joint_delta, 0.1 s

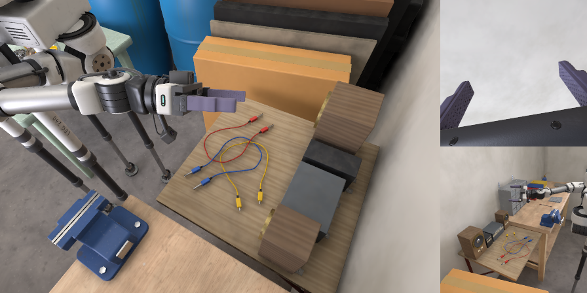R joints 109 110 -78 131 4 -19 -108, 731 -196 422, 100 9 4, -5 79 -61, 110. Torso joints 665. Camera 810 -495 735, -20 53 -82, 96 27 -6

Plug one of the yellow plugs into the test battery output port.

R498498493507465540498500
